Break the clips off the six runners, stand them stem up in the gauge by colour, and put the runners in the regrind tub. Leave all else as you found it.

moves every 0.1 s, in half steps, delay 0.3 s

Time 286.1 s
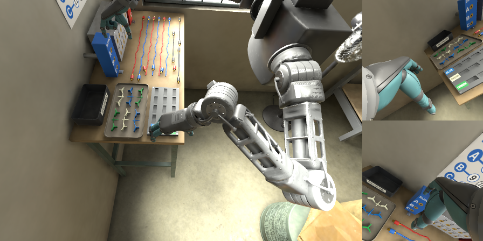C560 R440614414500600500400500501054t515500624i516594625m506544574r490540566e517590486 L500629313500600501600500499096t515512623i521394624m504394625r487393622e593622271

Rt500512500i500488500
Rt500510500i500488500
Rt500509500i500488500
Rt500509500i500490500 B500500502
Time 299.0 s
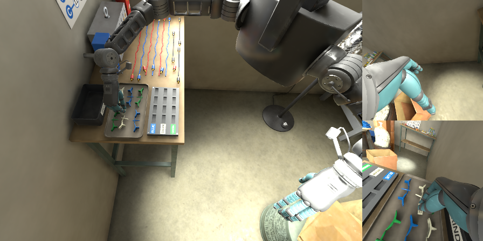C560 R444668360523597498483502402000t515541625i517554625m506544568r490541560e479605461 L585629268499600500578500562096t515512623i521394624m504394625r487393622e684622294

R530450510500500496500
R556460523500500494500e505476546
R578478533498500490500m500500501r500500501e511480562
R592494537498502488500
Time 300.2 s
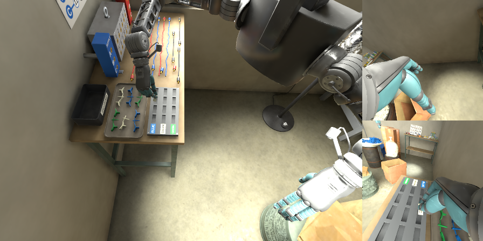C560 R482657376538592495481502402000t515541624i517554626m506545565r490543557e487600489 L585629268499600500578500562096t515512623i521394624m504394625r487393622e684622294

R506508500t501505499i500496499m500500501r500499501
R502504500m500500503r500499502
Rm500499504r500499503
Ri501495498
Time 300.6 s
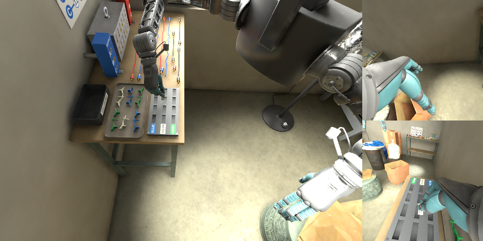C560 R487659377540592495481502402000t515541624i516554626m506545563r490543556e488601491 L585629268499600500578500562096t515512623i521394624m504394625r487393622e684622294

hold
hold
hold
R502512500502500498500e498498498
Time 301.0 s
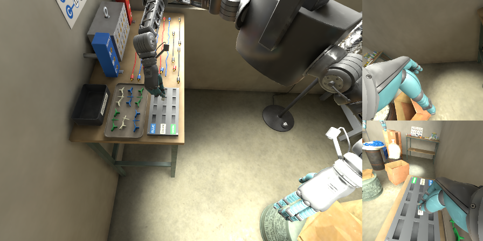C560 R487659377540591495481502402000t515541625i517555626m506544567r490542559e488601491 L585629268499600500578500562096t515512623i521394624m504394625r487393622e684622294

R504526500502500496500e496498494
R506530498502500496500
R504524500
R504518500
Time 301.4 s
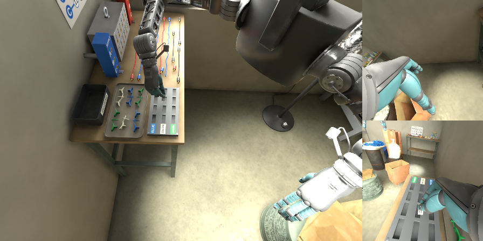C560 R488662378541591496482504402000t515541625i517555626m506544567r490542559e487601490 L585629268499600500578500562096t515512623i521394624m504394625r487393622e684622294

R504512500
R506506500
R506504500500500498500
R500506500500500488500
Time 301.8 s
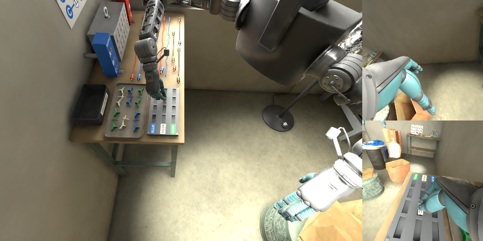C560 R489666377542591496482504402000t515541625i517555626m506544567r490542559e487602489 L585629268499600500578500562096t515512623i521394624m504394625r487393622e684622294

R494508500500500480500
R494506500500500484500
hold
hold
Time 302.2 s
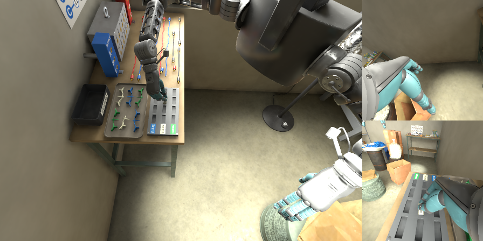C560 R489667378547588496482505402000t515541625i517555626m506544567r490542559e487602489 L585629268499600500578500562096t515512623i521394624m504394625r487393622e684622294

R500500500
hold
Rt501503499i500498499
Rt500501500i500499500
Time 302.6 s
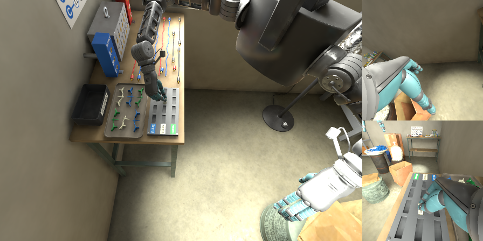C560 R489667377551586496482506402000t515541625i517555626m506544567r490542559e487603488 L585629268499600500578500562096t515512623i521394624m504394625r487393622e684622294

Rt500498500i500502500
Rt500496500i500504500
Rt500490499i499508499m500500502r500499502
Rr500499504
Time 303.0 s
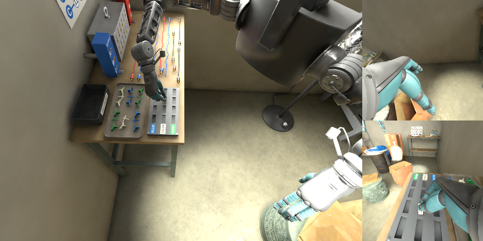C560 R489667377551586496482506402000t515541625i516556626m506544567r490542559e487603488 L585629268499600500578500562096t515512623i521394624m504394625r487393622e684622294

Rt500495500i499503500m500500502r500499505
Rm500500502
R500492500m500500502r500500502
R500476500m500500502r500500501
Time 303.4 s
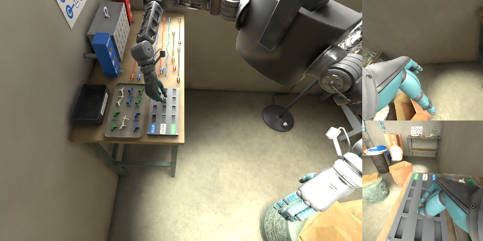C560 R489667377551586496482506402007t514532624i516563625m506544569r490541563e487603488 L585629268499600500578500562096t515512623i521394624m504394625r487393622e684622294

R486462498500500504500m500500502r500500501
R462460494500500510500m500500502
R436470489502500518500m500500502
R416484485504500522500m500500502
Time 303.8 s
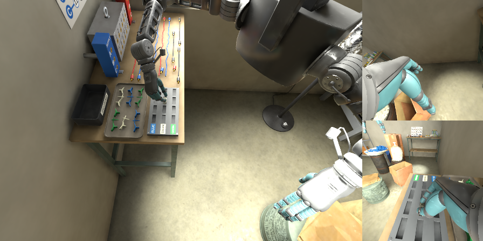C560 R489664377551586496482506402006t515532625i516562626m506544571r490540565e487603488 L585629268499600500578500562096t515512623i521394624m504394625r487393622e684622294

R404494483502502526500e484488466
R402498483502502528500
R410504485502502526500
R424512487504502522500
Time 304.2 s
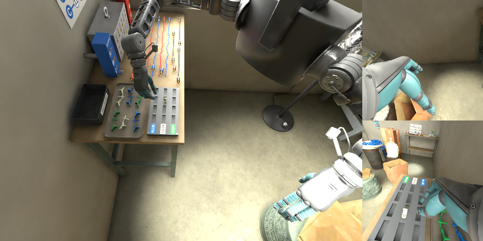C560 R474659375540592497481505402006t515532625i516562626m506543574r490540566e485601486 L585629268499600500578500562096t515512623i521394624m504394625r487393622e684622294

R450522491502502514500
R476526496
R494524500
R500514500500500502500
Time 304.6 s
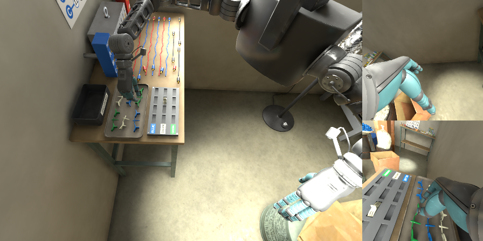C560 R456661372524597498479504402006t515532625i516562626m506543574r490540566e483600479 L585629268499600500578500562096t515512623i521394624m504394625r487393622e684622294

hold
hold
hold
hold
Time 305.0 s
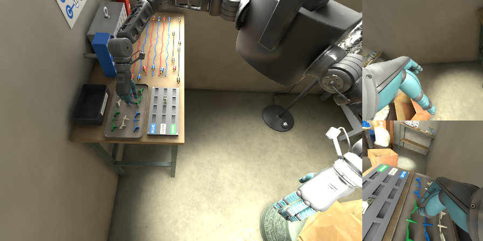C560 R455665372522597498479503402006t515532625i516562626m506543574r490540566e482601478 L585629268499600500578500562096t515512623i521394624m504394625r487393622e684622294

R500514500
R500526502
R502532502
R502524502
R502514500
R500506500
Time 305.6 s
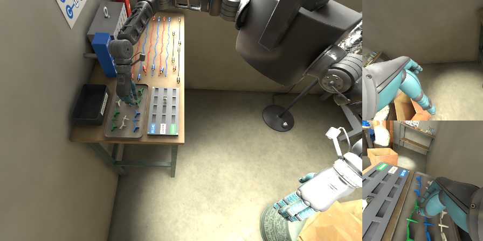C560 R455667372522597498479503402006t515532625i516562626m506543574r490540566e482602477 L585629268499600500578500562096t515512623i521394624m504394625r487393622e684622294

hold
hold
Rt500506500i500495500
hold
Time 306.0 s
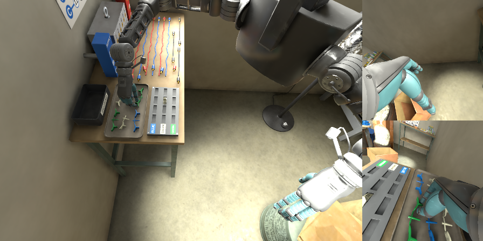C560 R455670372522597498479503402006t515532625i516562625m506543574r490540566e482603477 L585629268499600500578500562096t515512623i521394624m504394625r487393622e684622294

Rt500507500i500495500
R502502500500498500500t500507499i501494500
Rt500507499i501495500
Rt500505499i501495499
Rt500506498i501495498
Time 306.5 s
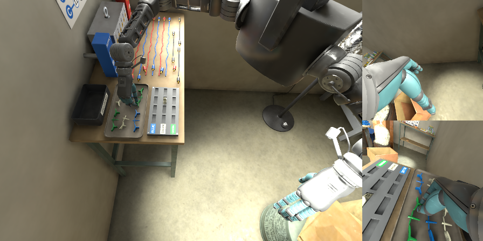C560 R455670373522598498479503402000t515538625i516556626m506543574r490540566e482603477 L585629268499600500578500562096t515512623i521394624m504394625r487393622e684622294

Rt500510496i501491496m500500497r500500497
Rt501511496
R500502500t501509497i501492497m500500497r500500497
Rt501505499i501495499m500500497r500500497
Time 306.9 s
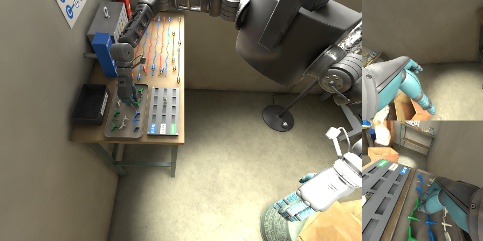C560 R455670372522598498480503402000t515540625i517554626m506543574r490540566e482603477 L585629268499600500578500562096t515512623i521394624m504394625r487393622e684622294

Ri501496499m500500497
Rt501506498i501495498m500500497r500501498
Rt501508497i501493497m500500497r500501498
R502496500502502506500i501492497m500500497r500501498
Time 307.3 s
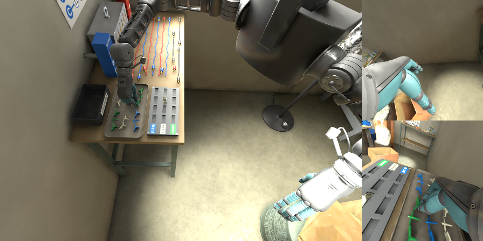C560 R455670372522598498480503402000t515541625i516554626m506544569r490540561e482603477 L585629268499600500578500562096t515512623i521394624m504394625r487393622e684622294

R504492500502502514500t501509497i502491497m500500497r500501497
R506488498502500520500t500508497i501492497
R508488500502500524500t500505499i500495499m500501499e502478510
R510490498502500530500t500504499m500500501r500500501
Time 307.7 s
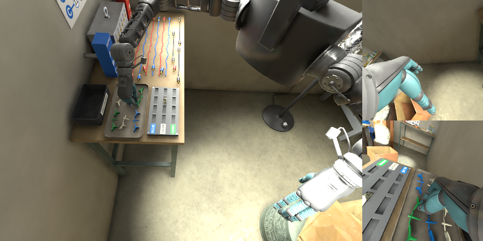C560 R455670372519598499479503402000t515541624i516554625m506544566r490542559e482603477 L585629268499600500578500562096t515512623i521394624m504394625r487393622e684622294

R512494500504500536500t501504499m500500502r500499502
R514498500504500538500i501495498
R514496498504500538500t501505498m500500502r500500502
R514498498504500536500r500500501
